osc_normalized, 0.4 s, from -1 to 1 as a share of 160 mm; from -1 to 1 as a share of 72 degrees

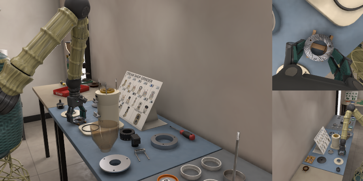R 498 -41 25, 1 1 -100, -99 -16 -1, 82. Base. Camera -122 -1368 594, 61 74 -27, 77 -64 -1

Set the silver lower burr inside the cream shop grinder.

[0.001, -0.002, 0.020, 0.000, 0.000, 0.000, -0.07, 0.000, 0.000, 0.000]
